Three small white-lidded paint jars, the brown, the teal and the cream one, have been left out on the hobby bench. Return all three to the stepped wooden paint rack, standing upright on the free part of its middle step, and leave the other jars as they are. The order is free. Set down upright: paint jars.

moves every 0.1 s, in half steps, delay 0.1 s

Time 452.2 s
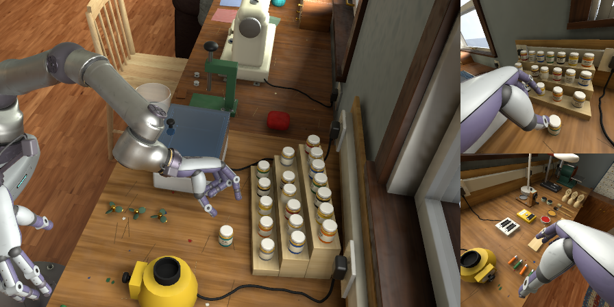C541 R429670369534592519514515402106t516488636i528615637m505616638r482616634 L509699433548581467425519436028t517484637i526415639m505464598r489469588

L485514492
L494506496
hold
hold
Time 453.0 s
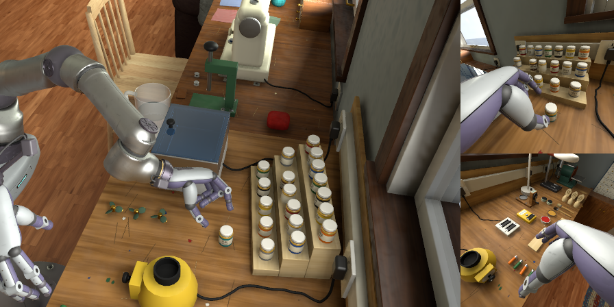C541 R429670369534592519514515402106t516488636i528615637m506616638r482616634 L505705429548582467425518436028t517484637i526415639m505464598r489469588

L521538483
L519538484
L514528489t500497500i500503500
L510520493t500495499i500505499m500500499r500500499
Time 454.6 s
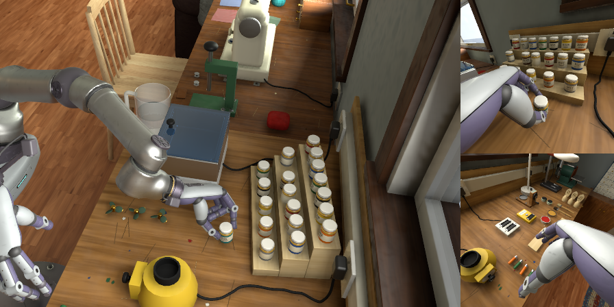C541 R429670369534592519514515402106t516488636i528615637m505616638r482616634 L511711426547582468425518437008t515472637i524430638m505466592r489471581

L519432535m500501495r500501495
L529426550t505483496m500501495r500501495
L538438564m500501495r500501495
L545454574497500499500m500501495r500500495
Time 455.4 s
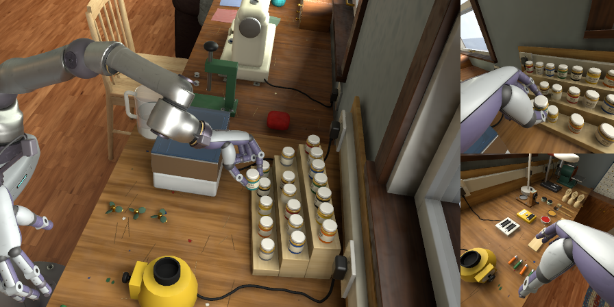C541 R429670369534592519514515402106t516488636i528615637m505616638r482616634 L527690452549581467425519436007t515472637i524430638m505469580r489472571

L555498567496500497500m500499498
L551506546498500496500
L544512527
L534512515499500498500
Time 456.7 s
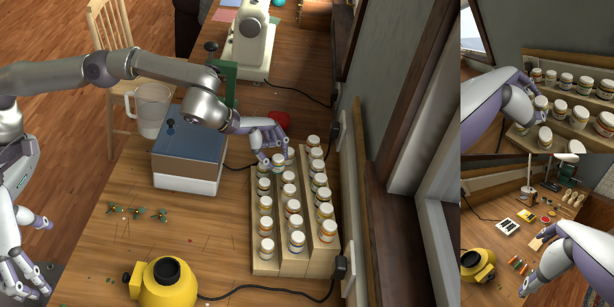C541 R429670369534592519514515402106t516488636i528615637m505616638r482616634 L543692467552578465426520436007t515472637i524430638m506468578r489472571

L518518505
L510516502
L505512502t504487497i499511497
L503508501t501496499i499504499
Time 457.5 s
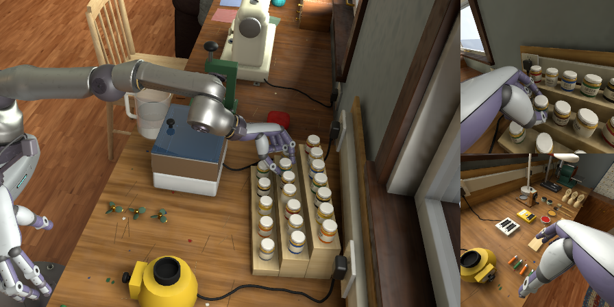C541 R429670369534592519514515402106t516488636i528615637m506616638r482616634 L548697468553577466427522435010t516474637i524427638m506468578r489472571

Lt500505500i501494500m500500503r500500503
Lt501505500i501492500m500498510r500499510
Lm500498510r500499511
Lm500497510r500498510
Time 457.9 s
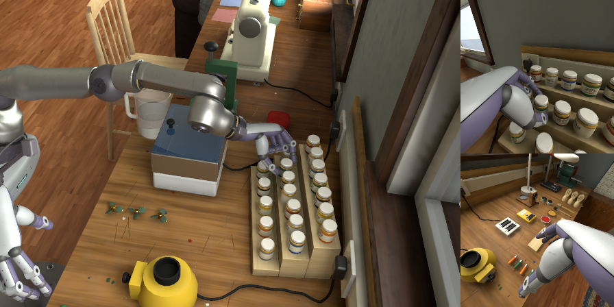C541 R429670369534592519514515402106t516488636i528615637m506616638r482616634 L548697468553577466427522435017t516478637i525421638m506468583r489472575

Lm500498509r500498508
Lm500498508
L498498501m500499506r500499503
L495490504
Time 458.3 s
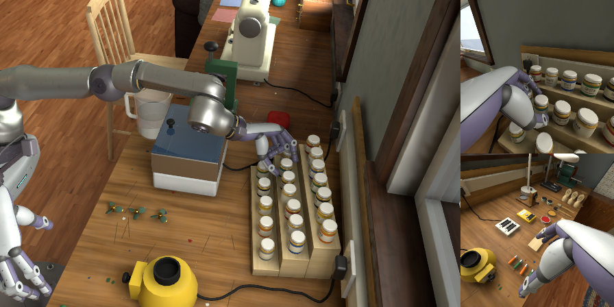C541 R429670369534592519514515402106t516488636i528615637m505616638r482616634 L548697468553577466427522435022t517480637i525419638m505464595r489470587

L491480509t500502500i500497500
L479468512501500506500t500508500i501492500
L463456516504500513500t500512500i501489500
L442450517505500520500t500509500i501491500
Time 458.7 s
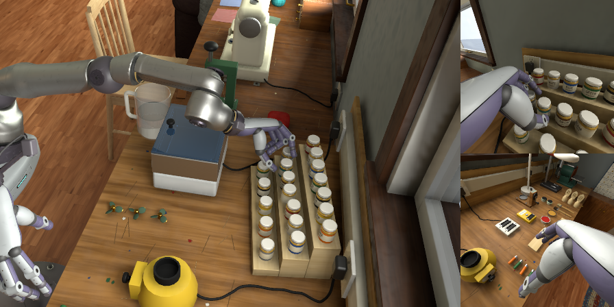C541 R429670369534592519514515402106t516488636i528615637m506616638r482616634 L545693470552578466427521435026t516483637i526415638m506464598r489469588

L425448519508500525500
L414448520510500529500
L414450520509500531500
L419452517507500528500
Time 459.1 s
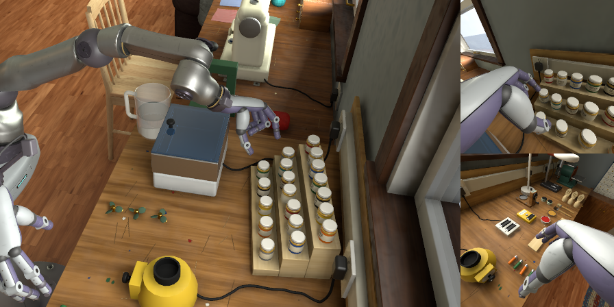C541 R429670369534592519514515402106t516488636i528615637m505616638r482616634 L530683474539587471424512436040t516491637i526406638m506464598r489469588

L432458515505500520500
L447468515503500512500
L461474510
L480488505
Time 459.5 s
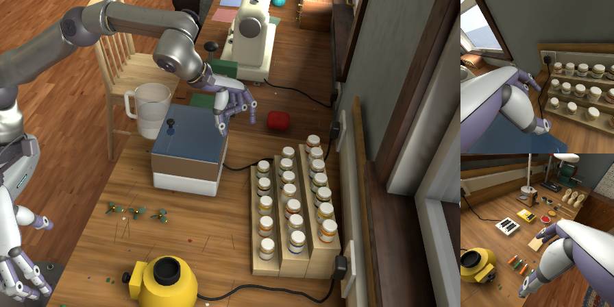C541 R429670369534592519514515402106t516488636i528615637m505616638r482616634 L514674478526593474423503436040t516492637i526406638m506464598r489469588

hold
L500500500
hold
hold
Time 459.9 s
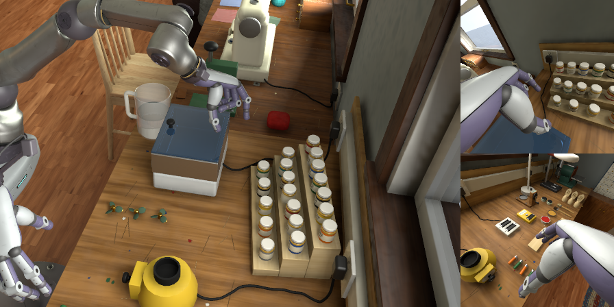C541 R429670369534592519514515402106t516488636i528615637m505616638r482616634 L512672479525593474423503436040t516492637i526406638m506464598r489469588

hold
hold
hold
hold
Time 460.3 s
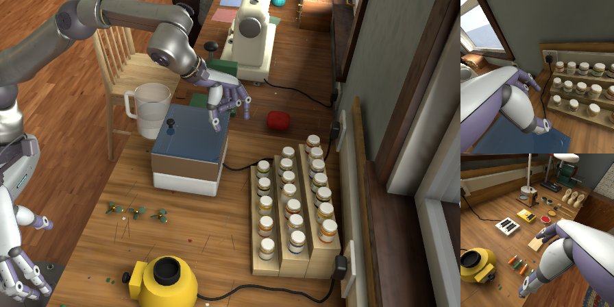C541 R429670369534592519514515402106t516488636i528615637m505616638r482616634 L512672479525593474423503436040t516492637i526406638m505464598r489469588

hold
hold
hold
hold
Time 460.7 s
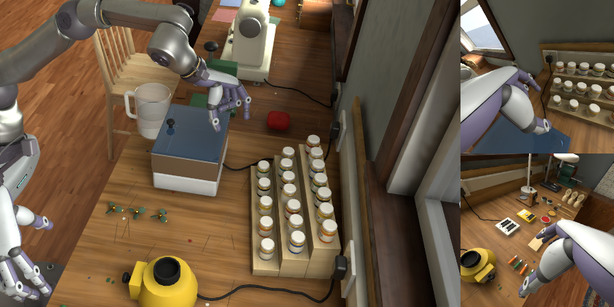C541 R429670369534592519514515402106t516488636i528615637m505616638r482616634 L512672479525593474423503436040t516492637i526406638m506464598r489469588

done
